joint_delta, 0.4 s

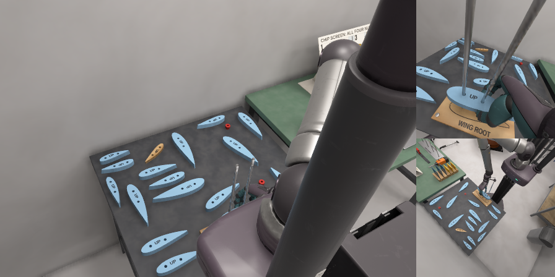R joints 50 78 -3 123 124 53 -173, 306 -92 114, 2 35 -94, 100 -4 0, 37, tips 15 21 124, 24 73 125, 6 72 126, -10 42 56, -22 42 51. Torso joints 883. Base. Camera -154 333 1041, 61 -37 -71, -48 -88 4

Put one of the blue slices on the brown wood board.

R478628488388524527498485t502524494i499488497m500490497r500500500l501500501 B500500500
